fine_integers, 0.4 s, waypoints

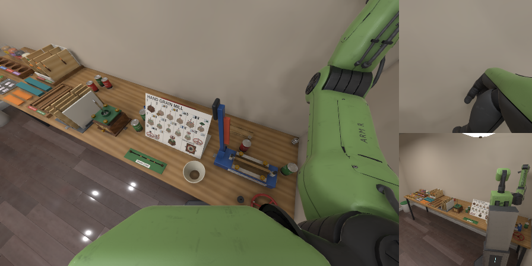R 596 -420 710, 18 -43 -88, 97 -7 23, 29, tips 15 17 124, 15 78 125, 6 43 74, -10 40 66. Base. Head 0 58. Camera 119 -1 803, 53 0 -85, 0 -100 0
59553,-41987,71013,20073,17651,-2172,2882,1483,1658,12434,1488,7752,12530,617,4328,7440,-990,4030,6605,0,0,0,2,10110

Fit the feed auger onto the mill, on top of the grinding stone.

59522,-41980,71000,20052,17666,-2142,2849,1498,1670,12434,1488,7755,12528,615,4321,7441,-992,3974,6609,3,0,-1595,4,10106
